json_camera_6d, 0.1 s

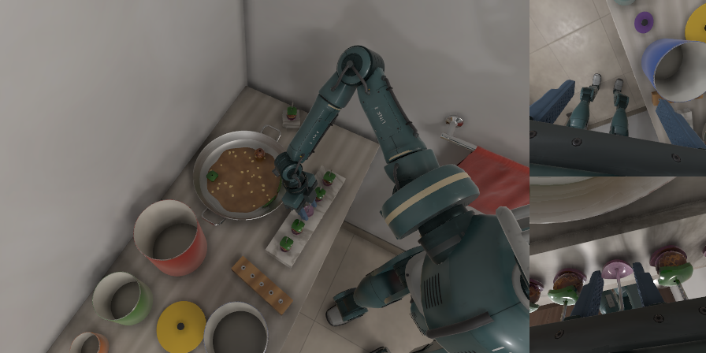R 133 102 1111, 34 62 71, 55 -74 38, 41. L 22 422 661, 0 46 89, -42 -81 41, 110. Base. Camera 1083, 1 -46 -89
{"right": {"position": [0.133, 0.102, 1.111], "rotation": [-0.762, -0.258, 0.595, 0.551, -0.741, 0.384], "gripper": 0.041}, "left": {"position": [0.022, 0.422, 0.661], "rotation": [-0.906, 0.374, -0.197, -0.423, -0.807, 0.413], "gripper": 0.110}, "base": [0.000, 0.000, 0.000]}

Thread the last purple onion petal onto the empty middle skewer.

{"right": {"position": [0.133, 0.103, 1.113], "rotation": [-0.762, -0.260, 0.593, 0.551, -0.741, 0.383], "gripper": 0.040}, "left": {"position": [0.022, 0.422, 0.661], "rotation": [-0.906, 0.374, -0.197, -0.423, -0.807, 0.413], "gripper": 0.110}, "base": [0.000, 0.000, 0.000]}
